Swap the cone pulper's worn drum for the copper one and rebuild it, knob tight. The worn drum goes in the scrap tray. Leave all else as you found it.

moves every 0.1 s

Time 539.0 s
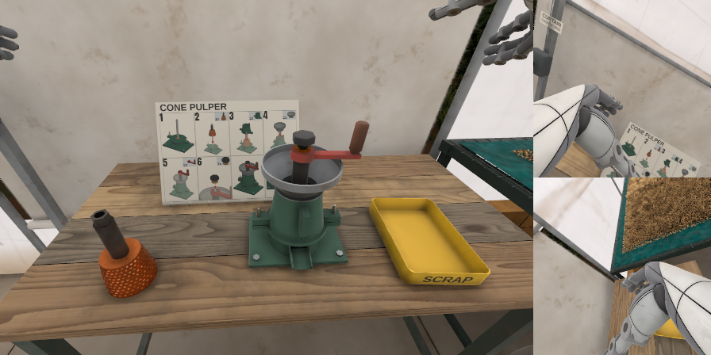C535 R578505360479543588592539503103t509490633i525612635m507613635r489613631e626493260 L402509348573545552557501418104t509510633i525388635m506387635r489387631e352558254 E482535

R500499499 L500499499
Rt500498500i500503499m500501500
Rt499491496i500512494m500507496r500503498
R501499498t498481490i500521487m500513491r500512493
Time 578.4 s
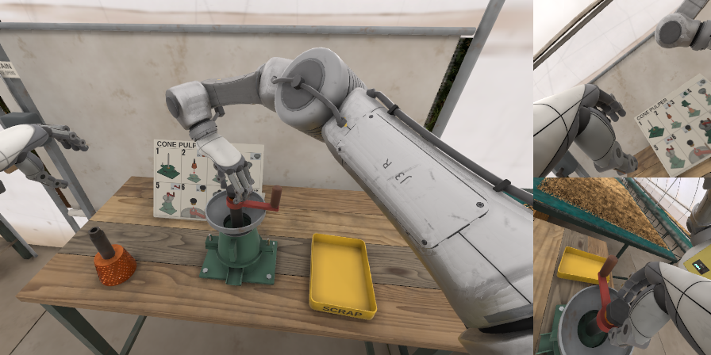C536 R478595369500600501578500437053t513516634i525585635m507586635r489586631e519525330 L395568356506583555491556417069t512492634i525406636m506406635r489405631e349580239 E491536

R503500499499557501500
R503500499499557501500
R503500499500557501500e539504513
R502499498500557501500
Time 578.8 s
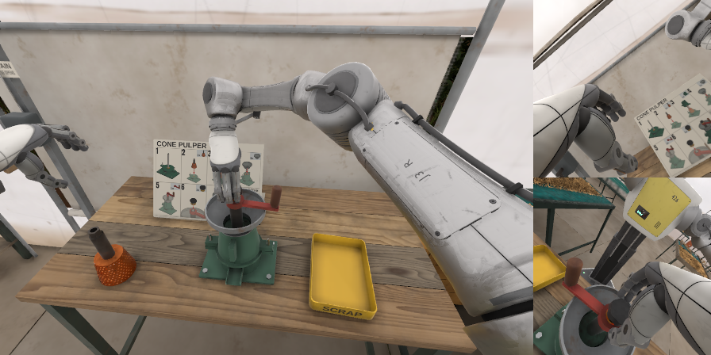C536 R478595369502600501498501400053t513516634i525585635m507586635r489586631e531531335 L394568356506583555491556417069t512492634i525406636m506406635r489405631e348580239 E491536

R502498498500557502500
R502498498500557502500e558482503
R502498498500557502500
R501498499500557502500
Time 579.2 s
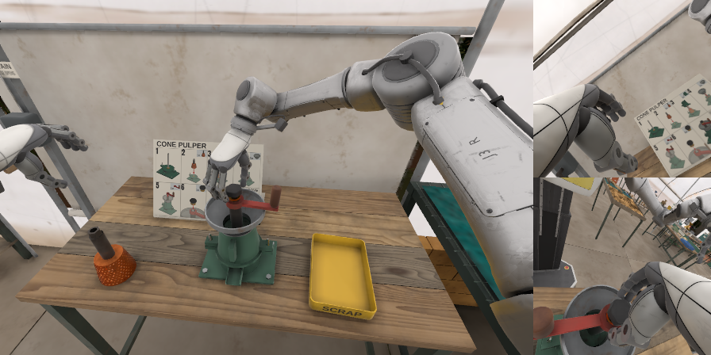C536 R478595369502600501426502433053t513516634i525585635m507586635r489586631e554522337 L394568356506583555491556417069t512492634i525406636m506406635r489405631e348580239 E491536

R501498499500557502500t500501500r500499500e545473488
R502498499500541502500t501504500i500496500m500496500r500496500
Rt501508500i500493500m500492500r500492500
Rt502510500i500490500m500490500r500490500
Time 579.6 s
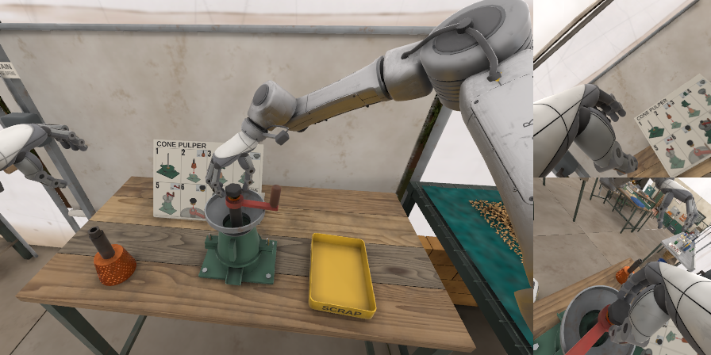C536 R478594369501600500404501473042t514521634i525580635m507580635r489580631e566513333 L394568356506583556491556418069t512492634i525406636m506406635r489405631e348580240 E491536

Rr500495500
R501500500500498501500t501511498i500494499m500498499r500496500
R502499499500496501500t502526492i499488496m500494497
R501499498500481501500t504540484i498479493m499489496
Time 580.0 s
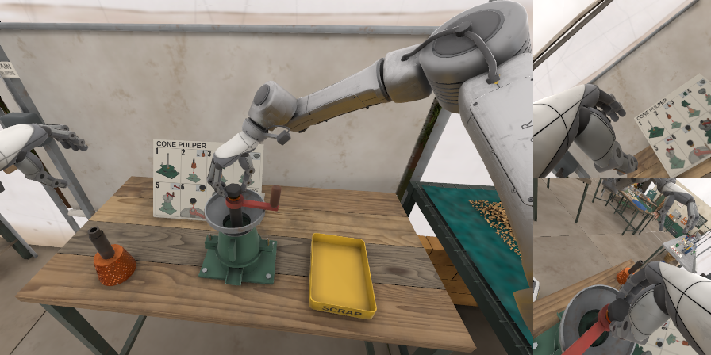C536 R478595369500600500405500468033t515527633i525576635m507577635r489575631e567514333 L394568356506583555491556417069t512492634i525406636m506406635r489405631e348580239 E491536

R500499498500461500500t504538484
R500499498500448500500t504537485i498477493m500486496r500498500
R499499498500443500500t504539484i498475492m500485495r500497500
R499499497500443500500t504539484e435527504
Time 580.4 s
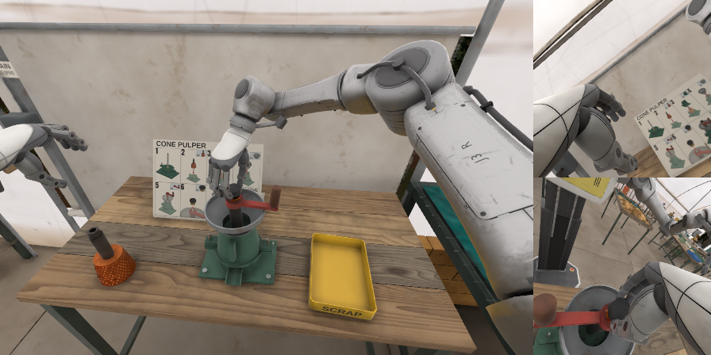C536 R478595369499600500451500413032t515528633i525576635m506577635r489572631e552524337 L394568356506583555491556417069t512492634i525406636m506406635r489405631e348580239 E491536

R500499497500443499500t504538485i497476493m500486496
R500499496501443499500t503536486i497478493m500487496
R500499496501443499500t503533488i498480494m500488496
R500499496500443499500t502531490i499481495m500489497
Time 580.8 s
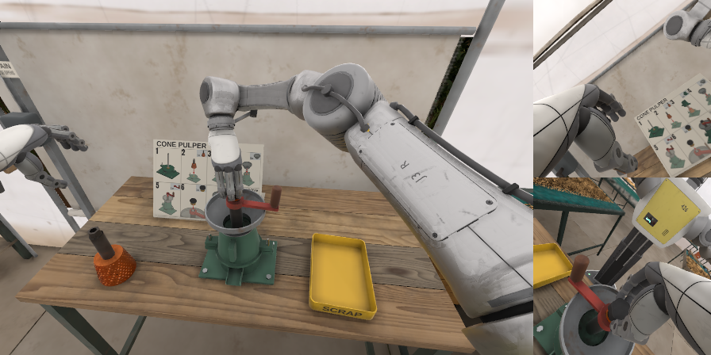C536 R478595369499600500529501404032t515527634i525575635m506577635r489571631e530531335 L394568356506583555491556417069t512492634i525406636m506406635r489405631e348580239 E491536

R501499496500443499500t502529490i498483495m500490497
R501499496500443499500t502527491i498484496
R501500496501443499500t501526492i498485496m500491497e480474485
R502499496501443499500t502528491e487466485
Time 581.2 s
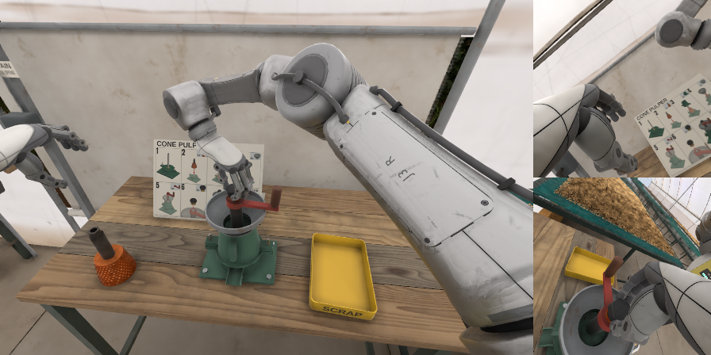C536 R478595369499600500589501454033t515526634i525575635m507576635r489571631e519524330 L395568356506583555491556417069t512492634i525406636m506406635r489405631e348580239 E491536

R502499496501443499500t502530490i498483495m500490497e496464486
R502499497500443499500t502531489e504465487
R503499497500443499500t502532489i498482495
R503499497500443500500t502533489m499489497
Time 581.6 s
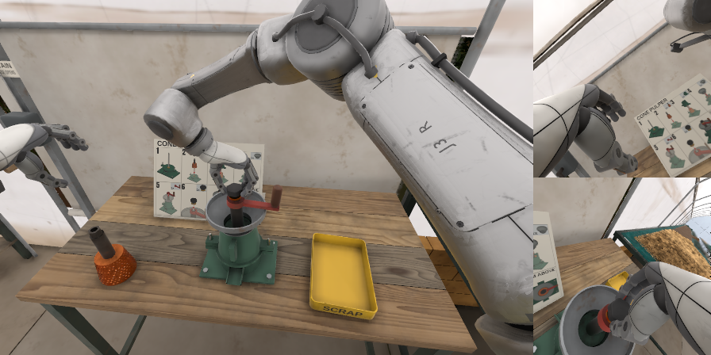C536 R478594369500600500595500533033t515527634i525575635m507576635r489571631e522508324 L395568356506583555491556417069t512492634i525406636m506406635r489405631e349580239 E491536

R503499497500444500500t502533489
R503499498500444500500t502532489e530474496
R503499498500443500500t502531489
R503499498500443500500t502531490m500490497
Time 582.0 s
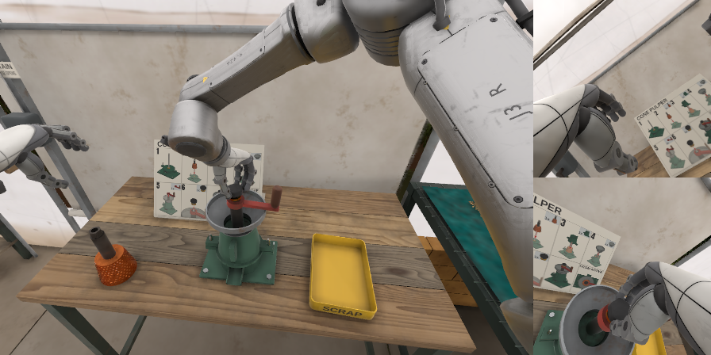C536 R478595369500600500551500586032t515527634i525575635m506576635r489571631e535497323 L395568356506583556491556418069t512492634i525406636m506406635r489405631e349580240 E491536

R503500498500443500500t502530490
R503500498500444501500t502530490i498483495e552502507
R503500499500444501500t501529490
R503500499500447501500t501529490
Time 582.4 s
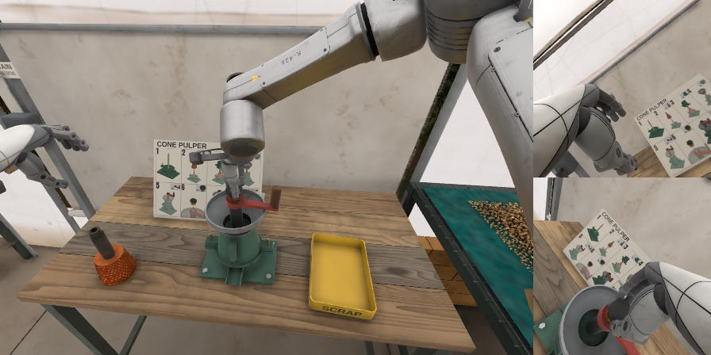C536 R478595369501600500464501593033t515527634i525575635m506577635r489571631e555496325 L394568357506583556491556418069t512492634i525406636m506406635r489405631e348581240 E491536

R503500499500452501500t501529490
R502500499500459501500t501521494i498488497m500493498
R502499499500475501500t500506499i500496500m500498500
R502499500500490501500t500499500i500501500m500501500
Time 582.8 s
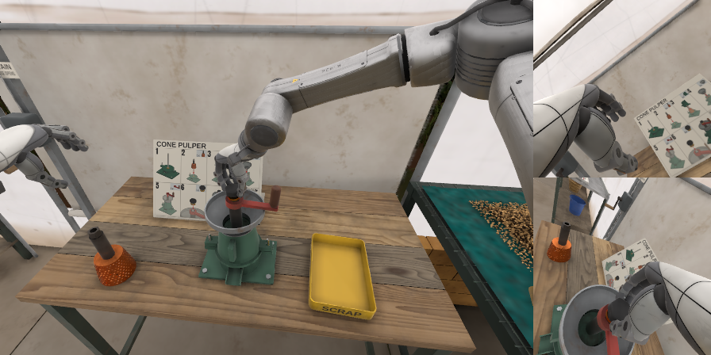C536 R477594369501600500426500567034t515526634i525576636m506577636r489571631e572508330 L394568356506583555491556417069t512492634i525406636m506406635r489405631e348580239 E491536

Rr500501500
Ri500501500m500501500r500502500
R502500499t500500499i500501500m500501500
Rt500498500i500503500m500503500r500504500
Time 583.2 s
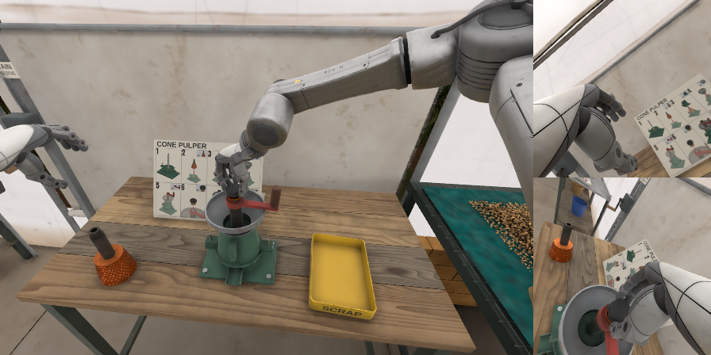C536 R478595369500600500425500567038t514524633i525578635m506579636r489573631e573509330 L394568356506583555491556417069t512492634i525406636m506406635r489405631e348580239 E491536

Rt499492500i500508500m500507500r500509500
Rt498491501i500509500m500507500r500512500
Rt499494500i500505500m500504500
Ri499500500
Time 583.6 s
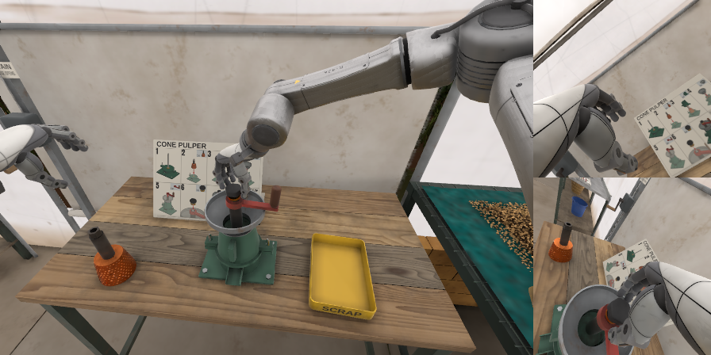C536 R478595369500600500425500567053t513516634i525586635m506586636r489585631e573509330 L394568356506583555491556417069t512492634i525406636m506406635r489405631e348580239 E491536

R501499498500506500500
R501499498500522500500
R501499498500536500500e456464487
R500498498500546500500
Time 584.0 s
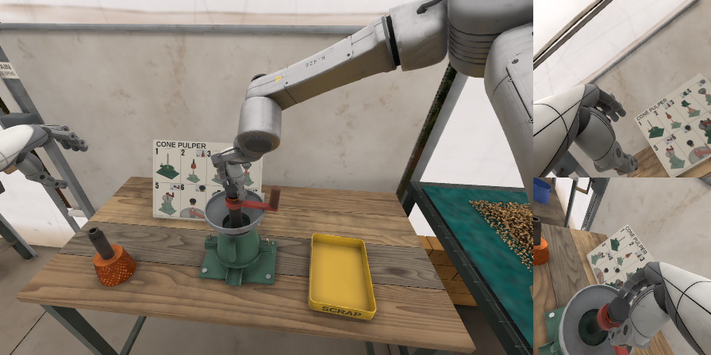C536 R478595369500600499453501588052t513516634i524585635m506586636r489586631e564501327 L394568356506583555491556417069t512492634i525406636m506406635r489405631e348580239 E491536

R500498499501553499500
R501499500501557499500e438489490
R502499500501557499500
R502499500501557499500
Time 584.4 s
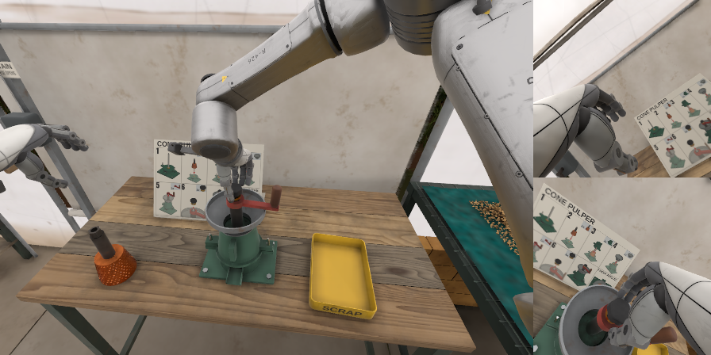C536 R478594369499600500530501595052t513516634i524585635m506586636r489586631e542494323 L394568357506583555491556417069t512492634i525406636m506406635r489405631e348580240 E491536

R502499499500557499500
R501500498500557499500e454523501
R501500498500557499500
R500500498500557499500
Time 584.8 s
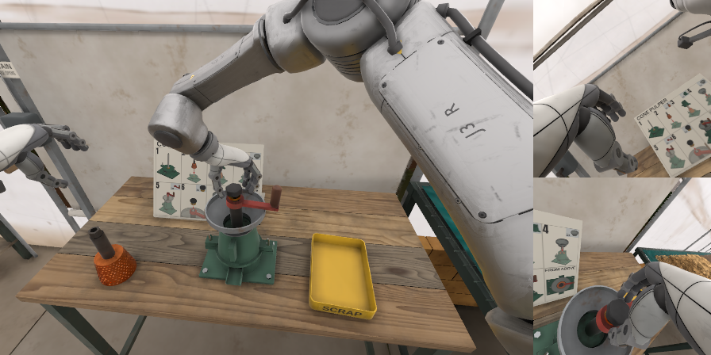C536 R478594369500600500590500543052t513516634i524585635m506586636r489586631e525502323 L394568356506583555491556417069t512492634i525406636m506406635r489405631e348580240 E491536

R501500498499557500500
R502500499499557500500
R502500499499556500500
R502500498500556500500
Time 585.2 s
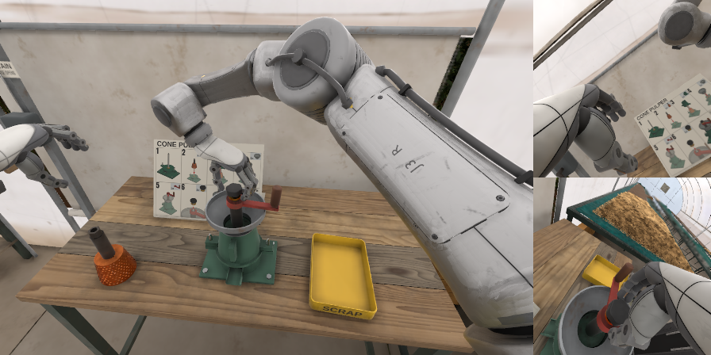C536 R478594369500600500593500464052t513516634i524585635m506586636r489586631e518517327 L395568356506583555491556417069t512492634i525406636m506406635r489405631e348580239 E491536

R501500497500557500500
R502500497500557501500e507536514
R502501498499556501500
R503500499499557501500
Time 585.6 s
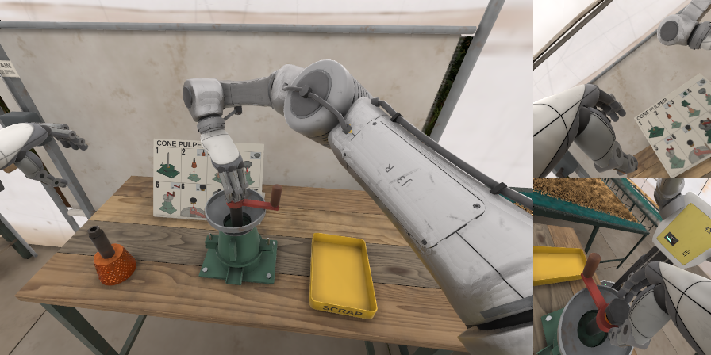C536 R478594369501600501538500408052t513516634i524585635m506586636r489586631e522529332 L395567356506583556491556418069t512492634i525406636m506406635r489405631e348580239 E491536

R503499499499557501500
R503499498500557501500e549491511
R502499498500557501500
R502498498500557502500
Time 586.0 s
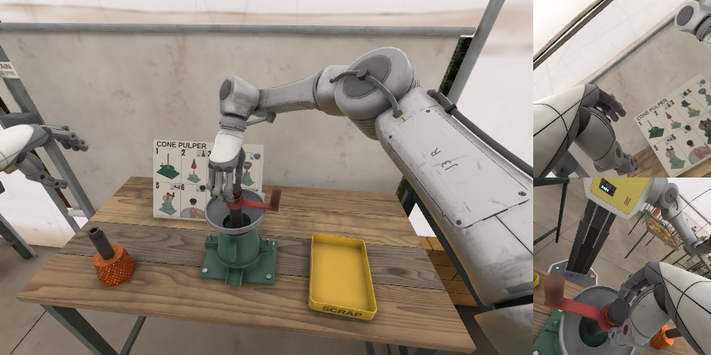C536 R478595369502600501469501405052t513516634i524585635m506586636r489586631e541526337 L394568356506583555491556417069t512492634i525406636m506406635r489405631e348580239 E491535

R502498498500558502500e558478498
R502498499500558502500
R501498499500557502500t500501501m500499500r500499500
R501498498500540502500t501505501i500496500m500495500r500496500
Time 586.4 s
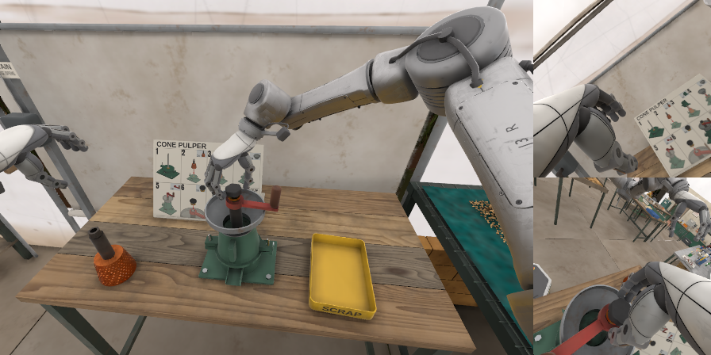C536 R478595369502600500406502465052t513517634i524585635m506585636r489585631e563515334 L394568356506583555491556417069t512492634i525406636m506406635r489405631e348580239 E491536

R501498498500518502500t501508500i500492500m500492500r500492500
R501499499501503502500t502510500i500490500m500490500r500490500
Rt501505500i500495500m500494500r500495500
R502499500500497501500t500499500i500495500m500494500r500495500
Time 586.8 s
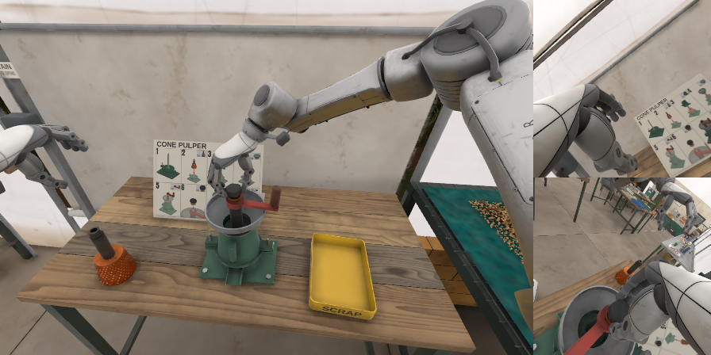C536 R478595369500600500404500472036t514523635i524576636m506576636r489576631e567513333 L394568356506583555491556417069t512492634i525406636m506406635r489405631e348580239 E491536

R502499499500496500500t501511498i500494499m500497499r500495500
R502500499500481500500t503528492i499485496m500492497
R502500499500461500500t505542484i498477492m500488495e467523511
R501500499500448500500t504540484m500487495
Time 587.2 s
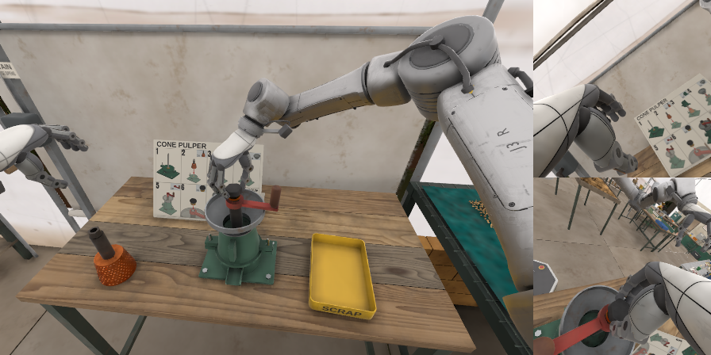C536 R478594369500600500421500438032t515527634i525575636m506576636r489571631e561517335 L394568356506583555491556417069t512492634i525406636m506406635r489405631e348580239 E491536

R500499499500444499500t504539485i497476492m500485495r500498500
R500499498500443499500t504537486r500497500
R500500498500443499500t503533488i498478493m500486495
R500500498500443499500t503529490i499481494m500488496
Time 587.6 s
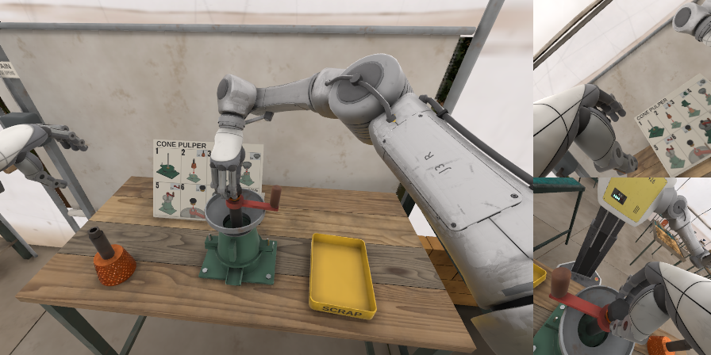C536 R478594369499600500490500400032t515526634i525575636m507576636r489568631e539528337 L394568356506583555491556417069t512492634i525406636m506406635r489405631e348580239 E491536

R501500497500444499500t502525493i499484496m500489497
R501500497501444499500t502522494i498486496m500490497e451504486
R501499497501444499500t501520495i498487497m500491497
R501499497501443499500t501518495i498488497m500492497
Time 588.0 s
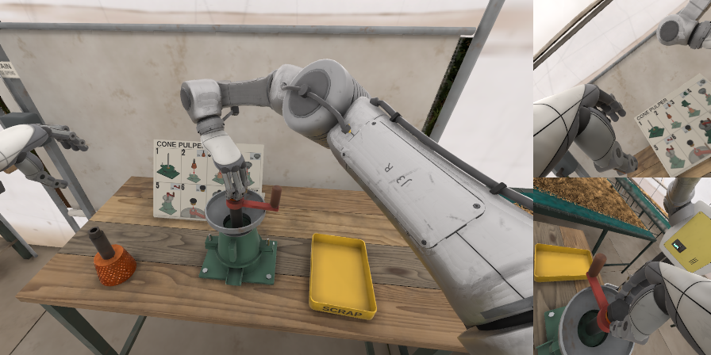C536 R478594369499600500564500424033t514525634i526574635m507575636r489568631e522529332 L394568356506583555491556417069t512492634i525406636m506406635r489405631e348580239 E491536

R501499497500443499500t502520495
R501499497501443499500t502523494i498487497m499491498
R501499497501443499500t503528492i498484496m499490497e496464485
R501499497501444500500t503530491i498483495
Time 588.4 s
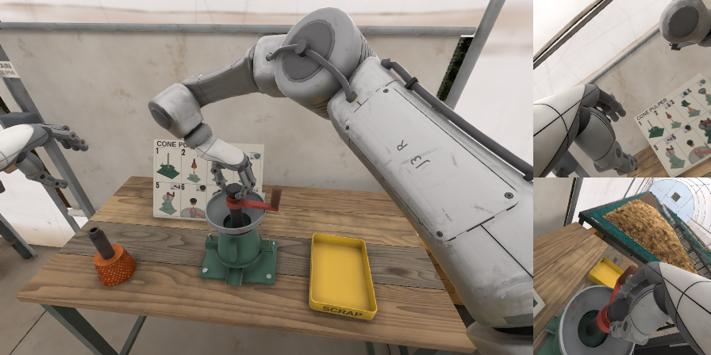C536 R478594369500600500600500494033t514525634i526574636m506575636r489568631e519515326 L395568356506583555491556417069t512492634i525406636m506406635r489405631e348580239 E491536

R502499497500443500500t503529491
R502499497500443500500t503528491
R502499497500443500500t503527492i497484495e523469492
R502499497500443500500t503527492
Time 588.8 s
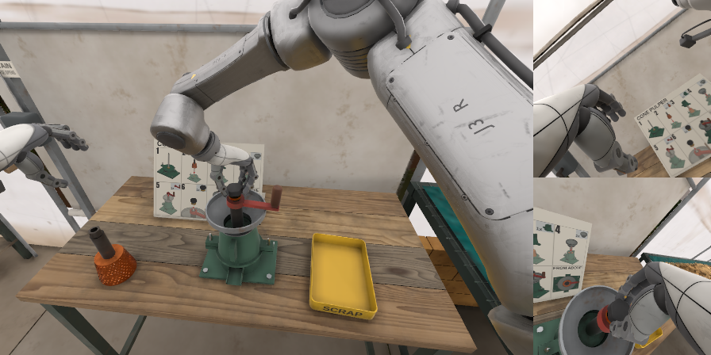C536 R478594369500600500573500568033t514526634i525574636m506575636r489568631e527501322 L395568356506583555491556417069t512492634i525406636m506406635r489405631e349580239 E491536

R502499497500444500500t503526493
R503499497500444500500t503526493i498484496
R503499497500443501500t503525493m500491497e549493505
R503499497500443501500t502525493i498485496
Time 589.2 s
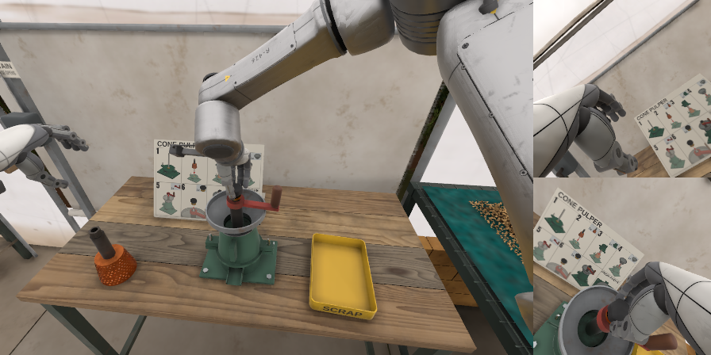C536 R478594369501600500502500600033t515526634i525575636m506575636r489568631e544494323 L395568356506583555491556418069t512492634i525406636m506406635r489405631e349581240 E491536

R503500497500444501500t502524493
R503500498500447501500t502523494
R503500498499450501500t502523494
R502500499500459501500t502524493i498484495
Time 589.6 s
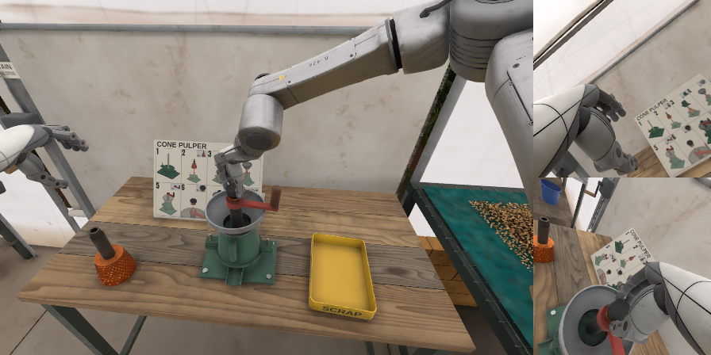C536 R478594369501600500435501576033t515526634i525575636m506576636r489568631e566502328 L394568356506583555491556417069t512492634i525406636m506406635r489405631e348581239 E491536

R502499499500476502500t502524493
Rt502524493m500490497
Rt502526492i498483495m500489496
Rt503527492i498482495
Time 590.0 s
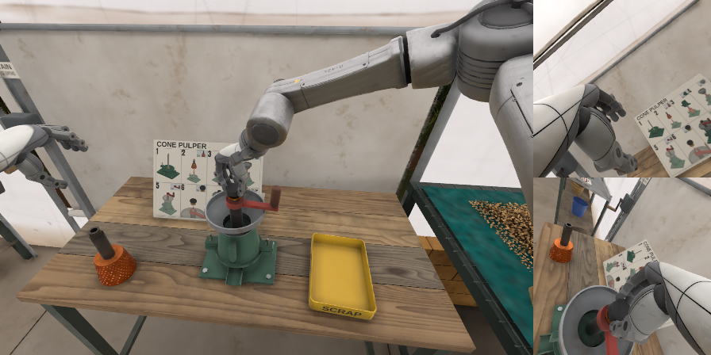C536 R478594369500600500425500566033t515526634i525575635m506576636r489568631e573509330 L394568356506583555491556417069t512492634i525406636m506406635r489405631e348580239 E491536

R502498499t503528491
R502491499t503528491
R502484499t502528492
R504479500t502528492
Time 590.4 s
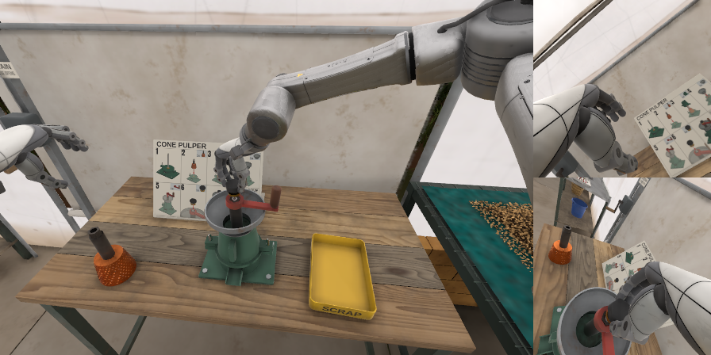C536 R478590369500600500425500566033t515526634i525575635m506575636r489568631e574508329 L394568356506583555491556417069t512492634i525406636m506406635r489405631e348580239 E491536

R508481504500503500500t502527492
R516492513500507500500t502526492i498483495
R525506522500511500500t502525493m500490497
R533518530500514500500t502525493i499484496
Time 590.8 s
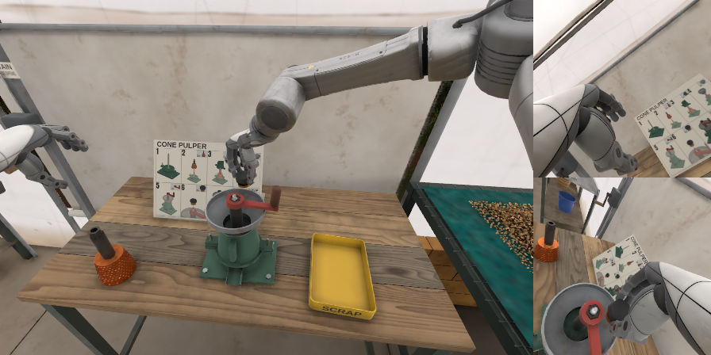C536 R485589376500600500433500574033t514526634i524575635m506575636r489568631e578507328 L394568357506583555491556418069t512492634i525406636m506406635r489405631e348581239 E491536

R537523533500516500500t502525493
R539525534500517500500t502525493
R538524532501517500500t502524493
R539525530501517499500t502523494i498485496e501510504
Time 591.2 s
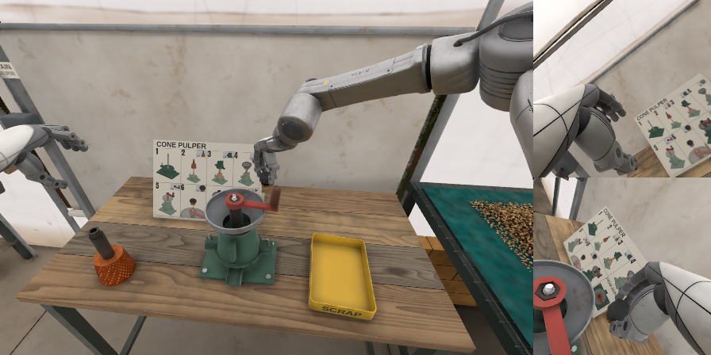C536 R498599389500600499450501587033t514526634i526574636m506576636r489568631e581512329 L394568356506583555491556417069t512492634i525406636m506406635r489405631e348580239 E491536

R541526528501517499500t502523494e500510504
R543526526501517500500t502523494e502512504
R545527524501518500500t502523494m500491497
R546528520500518500500t502523494
